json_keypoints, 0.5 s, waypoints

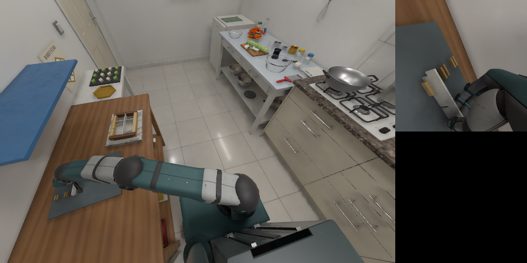R 372 738 31, 40 4 -92, -9 100 1, 9, tips 15 34 124, 24 59 126, 7 59 125. Base. Camera 11 155 753, 56 -15 -81, -25 -97 0
{"arm": {"points": [324.3, 732.9, 141.4, 373.1, 723.5, 31.3, 370.4, 752.7, 31.5], "thumb": [15.2, 34.4, 124.0], "index": [23.9, 58.8, 125.7], "middle": [6.5, 58.5, 125.3]}, "base": [0.0, 0.0, 0.000]}

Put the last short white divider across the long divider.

{"arm": {"points": [324.3, 732.8, 141.6, 372.7, 728.1, 31.5, 370.8, 748.0, 31.6], "thumb": [15.2, 39.4, 124.0], "index": [23.9, 50.9, 125.6], "middle": [6.5, 50.5, 125.3]}, "base": [-0.1, 0.0, 0.000]}
